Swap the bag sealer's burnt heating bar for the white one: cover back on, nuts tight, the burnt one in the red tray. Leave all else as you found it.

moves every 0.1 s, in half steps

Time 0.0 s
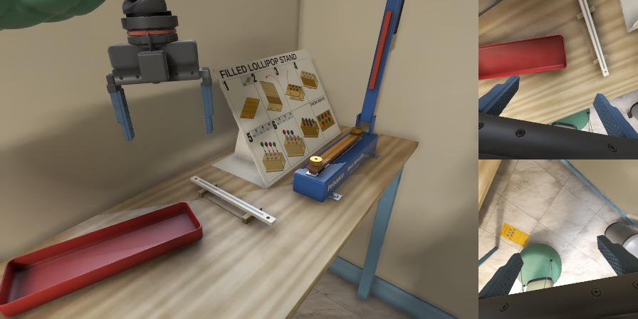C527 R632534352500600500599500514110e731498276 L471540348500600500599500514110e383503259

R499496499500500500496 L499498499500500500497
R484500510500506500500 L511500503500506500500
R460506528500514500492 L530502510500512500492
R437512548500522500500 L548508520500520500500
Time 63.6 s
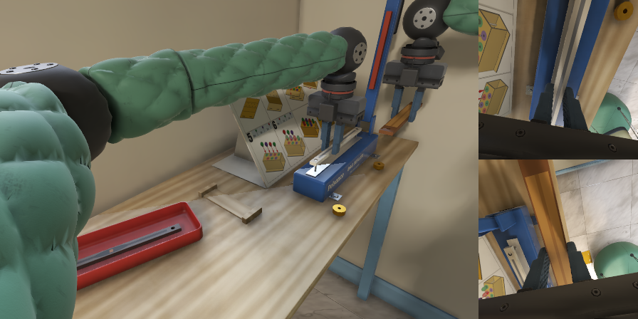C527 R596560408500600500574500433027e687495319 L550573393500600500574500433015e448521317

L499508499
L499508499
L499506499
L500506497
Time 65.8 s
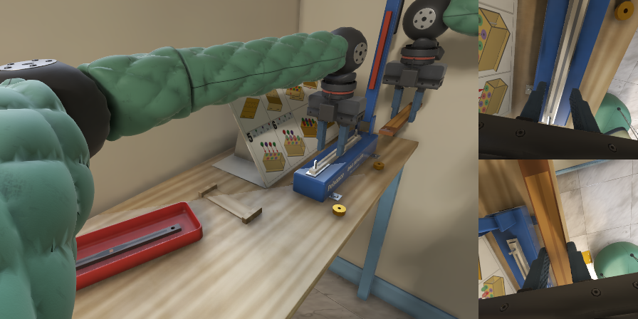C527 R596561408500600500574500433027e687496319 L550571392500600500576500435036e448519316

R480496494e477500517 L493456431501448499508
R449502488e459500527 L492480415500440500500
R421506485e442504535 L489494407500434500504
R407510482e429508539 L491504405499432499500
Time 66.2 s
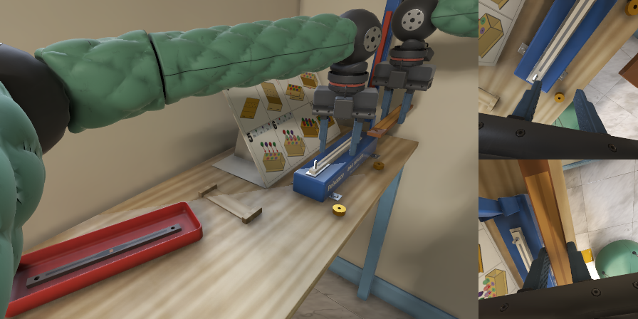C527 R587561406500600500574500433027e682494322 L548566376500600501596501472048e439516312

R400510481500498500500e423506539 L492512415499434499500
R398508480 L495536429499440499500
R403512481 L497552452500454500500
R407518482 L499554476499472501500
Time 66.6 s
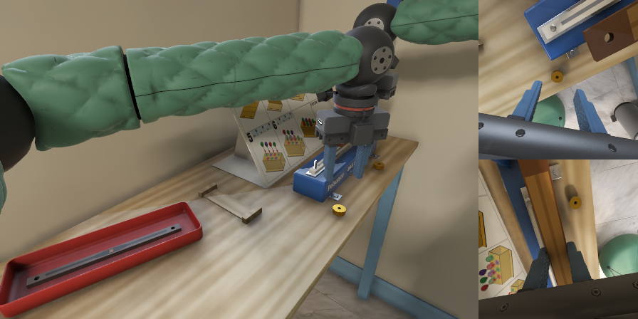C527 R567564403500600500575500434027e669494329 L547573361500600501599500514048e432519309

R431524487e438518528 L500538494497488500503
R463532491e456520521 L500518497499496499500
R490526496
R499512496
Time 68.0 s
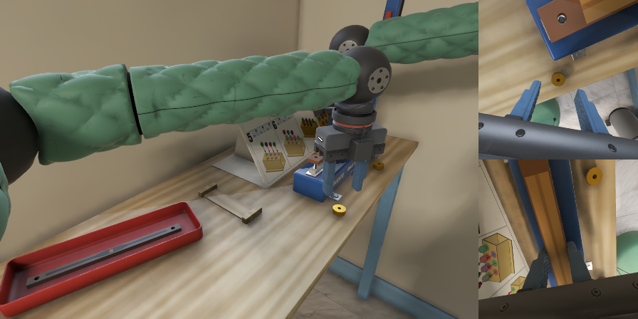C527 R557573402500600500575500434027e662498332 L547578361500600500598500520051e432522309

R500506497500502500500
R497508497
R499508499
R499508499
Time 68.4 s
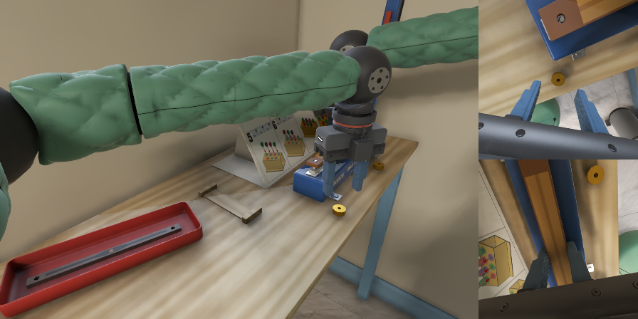C527 R557575402500600500574500433027e662499333 L547578361500600500598500520051e432522309

R500506497
R499506496
R499506499
R499504499
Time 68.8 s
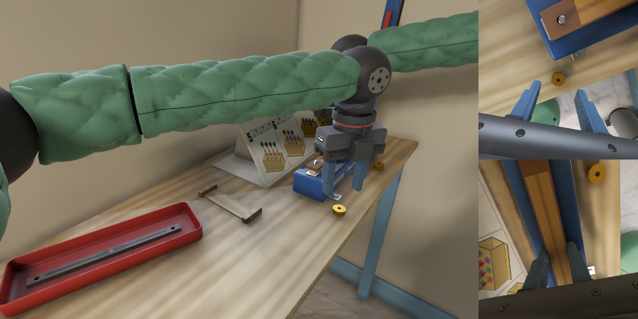C527 R557577402500600500574500433027e662500333 L547578361500600500598500520051e432522309

hold
hold
hold
R500496497501500499517
hold
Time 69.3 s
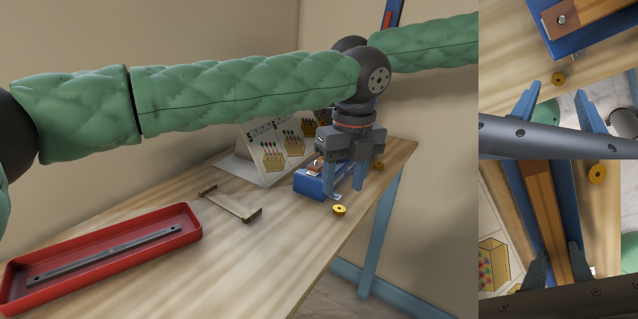C527 R557577402500600500574500433041e662500333 L547578361500600500598500520051e432522309

hold
R499498499
R499482499
R499456499e486490503
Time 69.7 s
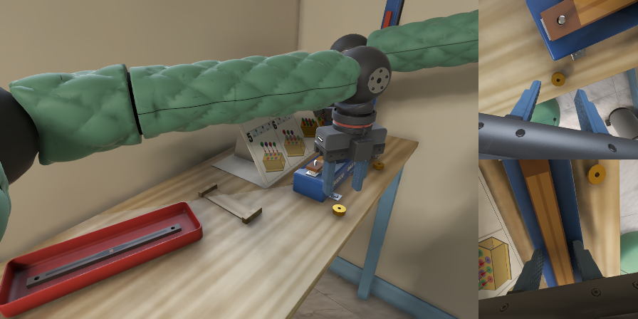C527 R557576402500600500574500433044e662500333 L547578361500600500598500520051e432522309

R514442500500488500500e500486497
R540450500500466500500e518494493
R564470505500448500503e537510489
R576486506500438500500e545518486
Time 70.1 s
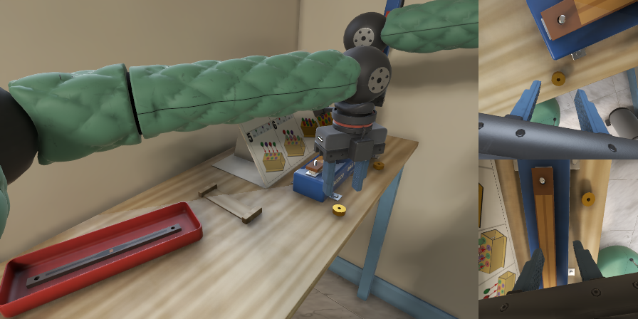C527 R566567403500600501589500455046e668496330 L547578361500600500598500520051e432522309

R579496506499434499505e547522485
R578498505499434499500e547526485
R571510506500436500500e540532489
R562530506500440500500e531534492
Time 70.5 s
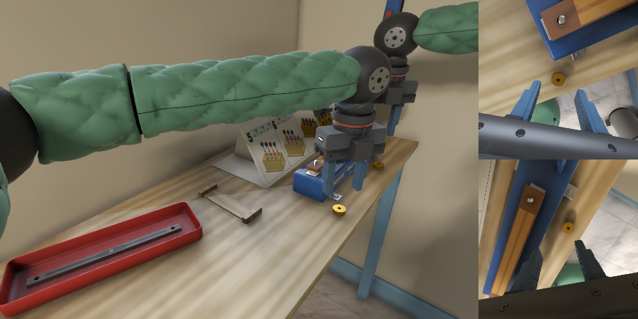C527 R582569404500600500600500501049e680500325 L547578361500600500598500520051e432521309

R541546502500452500500
R516548499500470500500
R503536497501486499500
R499514499501496499500
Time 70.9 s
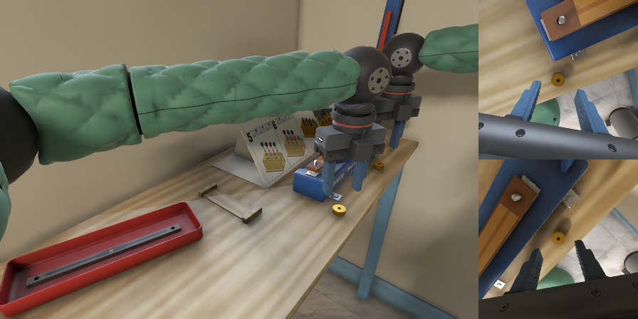C527 R586578404500600501598500520049e683505324 L547578361500600500598500520051e431522309

hold
hold
hold
R497518497500500500493 L499520499500500500491
R497540497500500500490 L500542497500500500488
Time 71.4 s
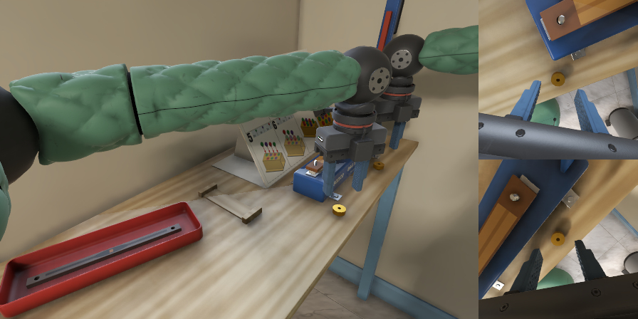C527 R586579404500600501598500520049e683506324 L547579361500600500598500520051e432522309

R499552499e483530514 L500552497
R500544500500500500493e486526511 L499544499500500500488
R500534497e486526511 L499536499
R499526496e487524510 L500526497
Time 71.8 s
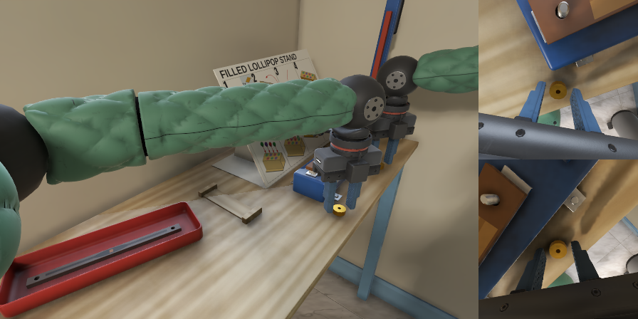C527 R586590404500600500598500520038e683510325 L547590361500600500598500520038e432528309

R499514496e483514511 L500514497
Re484510510
hold
hold
R499496499500500500475 L499496499501500501475
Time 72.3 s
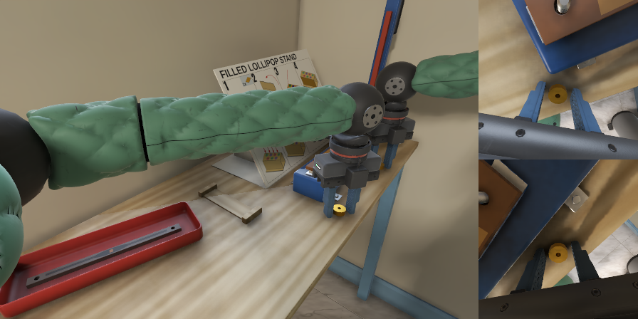C527 R586592404500600500598500520038e683511325 L547592361500600500598500520038e432529309

hold
hold
hold
R499492499 L497492497
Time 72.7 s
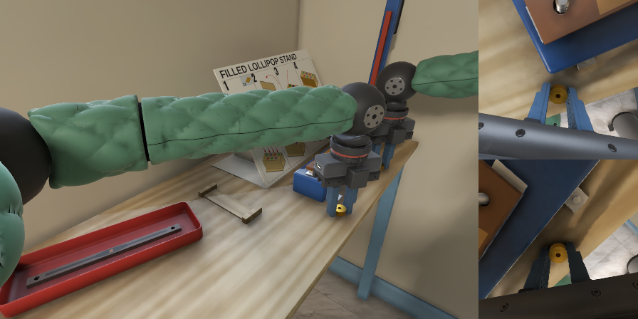C527 R586592404500600500598500520025e683511325 L547592361499600500598501520024e432529309

R499470499 L497470497
R500442497 L499444499
R500420497e493494504 L500420497e504466501
R499412499e486470503 L499410499e503460503
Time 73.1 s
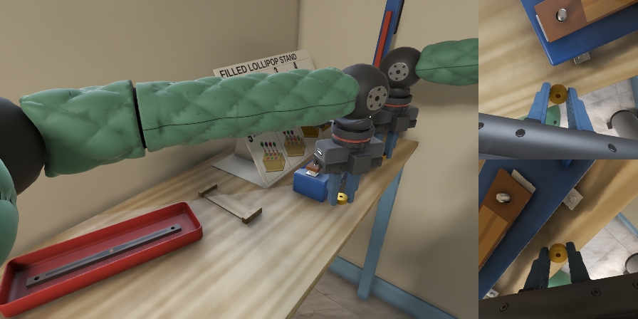C527 R586582404500600500598500520025e684508324 L547582361499600500598501520024e432524309

R493410507e476462507 L494406508e506460500
R486414517e465468512 L489418523e508470503
R473442541e445490527 L478444547e513484504
R463470562e422502538 L470474569e510498507
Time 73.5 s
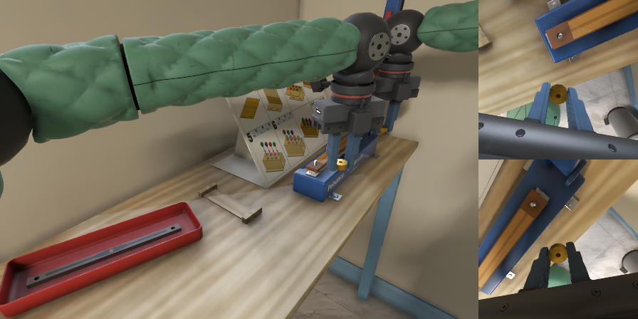C527 R584566409499600500598500520025e679500325 L545566366499600500598501520024e432516309

R456494572e411514543 L463494579e513508507
R459504566e415520539 L466504573501500499500e514512509
R474516539e440524528 L479516544
R490522515 L491524517
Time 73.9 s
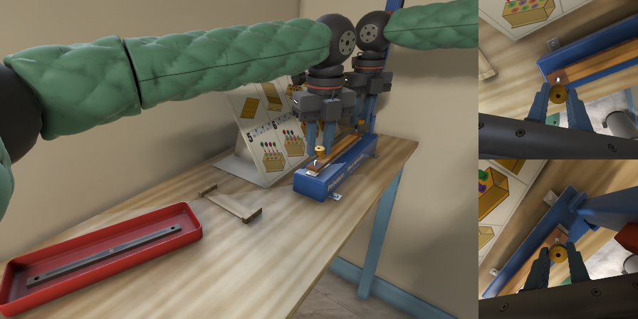C527 R576568422500600499598500520025e666502332 L539567380500600500598500520024e434516310

R499516501 L499516501
hold
L499498499
hold
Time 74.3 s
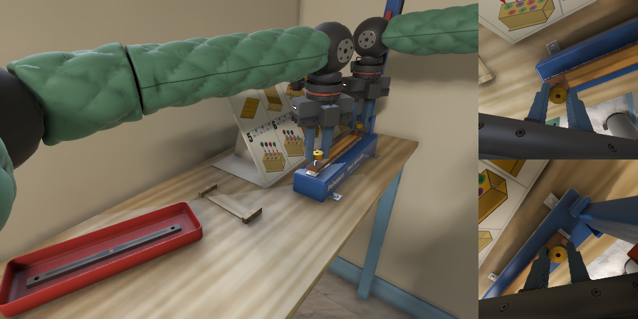C527 R576570422500600500598500520025e666503332 L539570381500600501598500520024e434518310

hold
hold
R499498499 L499498499
R499502499 L499502499
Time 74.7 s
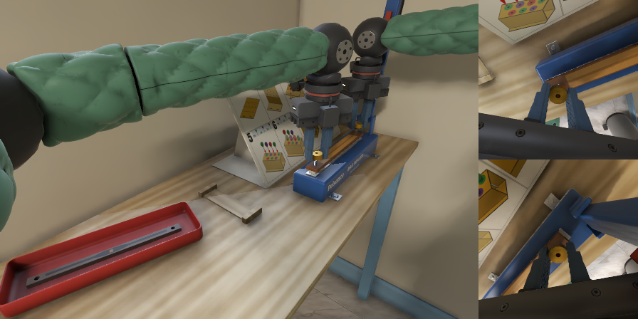C527 R576570423500600500598500520025e665503332 L538570381500600500598500520024e434518310

R499504499 L499506499
R500506497 L499506499
R499504496 L499504499
R499504496 L500504497
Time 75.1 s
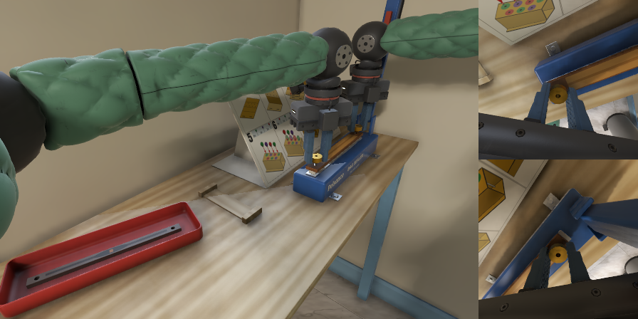C527 R576572422500600500598500520025e666504332 L538572381500600500598500520024e434519310

R499502499 L499504496
R499500499
hold
hold
R499496499500502500504 L500498497500500500505
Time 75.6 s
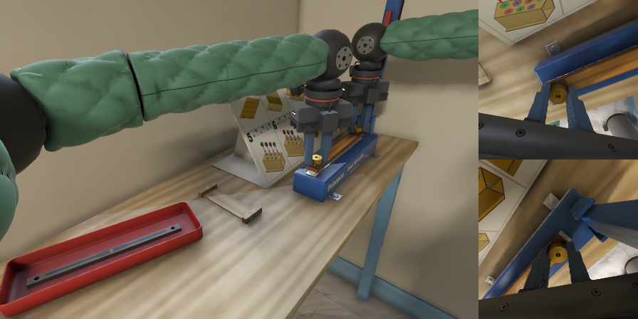C527 R576573422500600500598500520025e665505332 L538573381500600501598500520024e434519310

R499496499500504500500 L500496497500504500500
R499496499500522500500 L500496497499522499500
R499496499500546500500e480504508 L499496496499546499500
R499496499500578500500 L499496496500576500500
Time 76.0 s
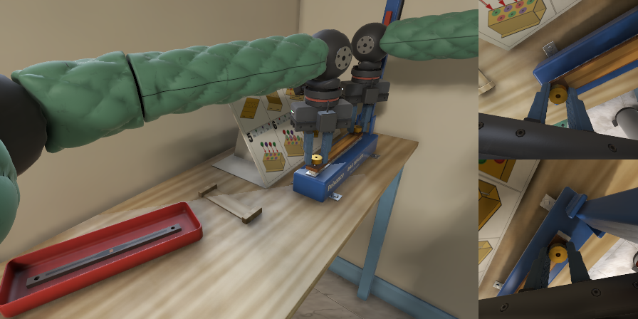C527 R576573422500600500600500504025e665504332 L538573381500600500600500503025e434520310

R499496499500602500500e479498507 L499496496500600500500e508510506
R499496499500612500500 L499496496500612500500
R499496499501616499500e477498508 L499496496500616500500e508510503
R499496499501616499500 L499496496500616500500
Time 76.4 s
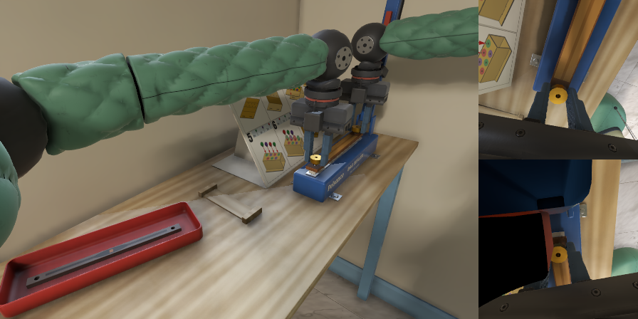C527 R576573422500600500574500433025e664501332 L539573381500600500574500433024e434520310

R499496499500614500500e479498507 L499496496500614500500e510510504
R500496497500614500500 L497496497500614500500
R500496497500602500510e479498507 L497496497500602500510
R499496499500548500507 L497496497500548500507
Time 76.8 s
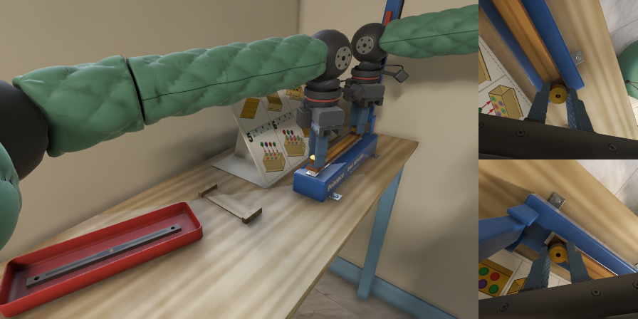C527 R576573423500600500504500400025e664499332 L539573381501600500505500400024e433521310

R499496499501482499500 L497496497500482500500
R500496497501428499500e483520511 L499498499500428500500e508502506
R500498497500400500500 L499498499500400500500
R500498497500386500500e486526511 L499496499500388500500
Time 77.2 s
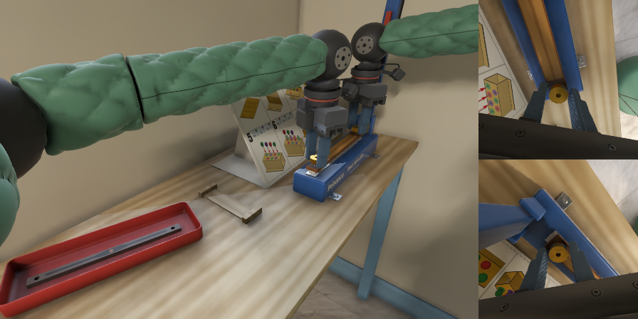C527 R576573423500600500542500409032e664500332 L538573381500600500542500409031e433521310

R499498499500386500500 L499498499500388500500
R499494499500386500500e484524510 L499498499500386500500e511502509
R500496497500386500500 L500498497500386500500
R499496496500386500500e484526510 L500496497500386500500e508502509
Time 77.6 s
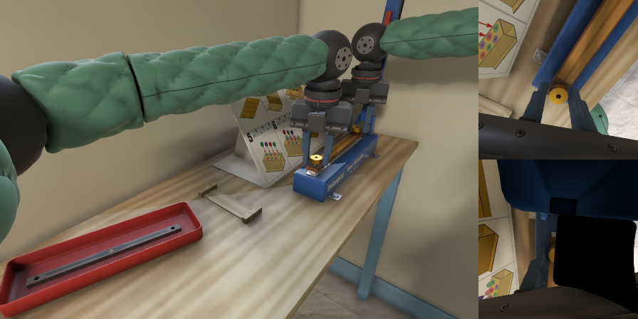C527 R576573423500600500595500469032e665503332 L538573381500600500595500469031e434520310

R497498497501398499488 L500496497500398500488
R496494499501454499500 L499496499500454500500
R499496499500518500500 L497496497500518500500
R500496497500574500500e477498508 L500496497501572499500e507510507
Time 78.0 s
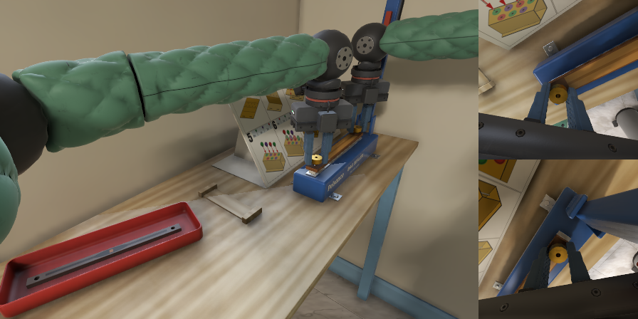C527 R576573423500600500600500504025e665505332 L538573381499600500600501504024e434520310

R500496497500602500500 L500496497500602500500
R497496497500614500494e477498508 L499496499500614500500e508512506
R497496497500616500500 L500496497499616499500
R497496497500614500500e477500508 L499496499500612500500e508512503
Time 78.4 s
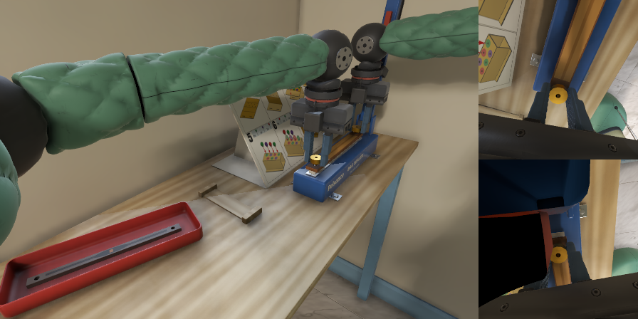C527 R576573423500600500574500433025e665502332 L538573381500600500574500433024e434521310

R497496497500614500500e476494507 L500496497500614500500
R499496499500614500500 L500496497500616500500
R499496499500604500510e479498507 L499496499500606500510e510512504
R499496499500546500507 L499496499500546500508
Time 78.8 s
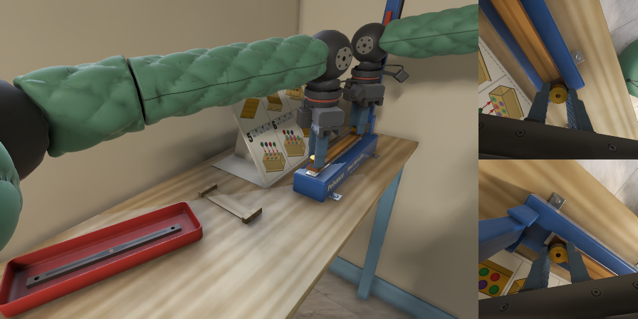C527 R576573423500600500503500400025e664498332 L538573381500600500503500400030e434521310

R499496499500480500500 L499496499500480500500
R500498497500428500500e487526510 L500498497500426500500e508508503
R500498497500400500500 L500498497500398500500
R500496497500386500500e487526510 L499498496500386500500e507504504
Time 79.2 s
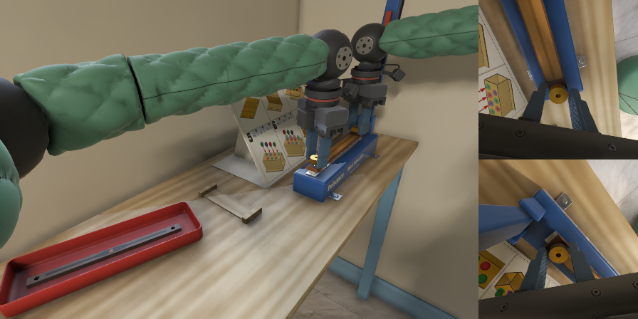C527 R576573423500600500541500409032e664500332 L539573381500600500542500409032e434521310

R499496499500386500500 L497498497500386500500
R497496497500386500500e486524508 L499496499501386499500e507504504
R499498496500384500500 L499496499501384499500
R500496497500384500500e486524508 L499496499500384500500e507504507
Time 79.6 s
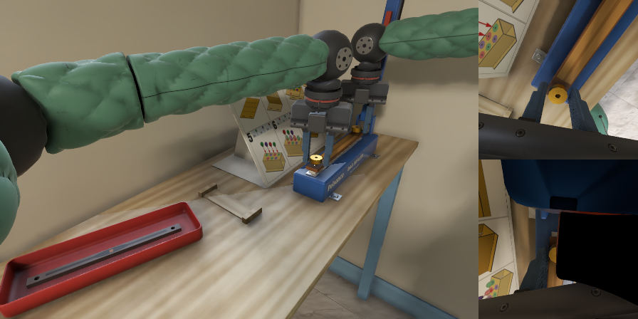C527 R576573422500600500595500469032e665503332 L538573381500600501595500470032e434520310

R499496499500398500488 L499496499500398500488
R499494499501454499500 L500496497500454500500
R497496497501520499500 L499496496500520500500
R499498496500572500500e482500507 L500498497500572500500e507508501
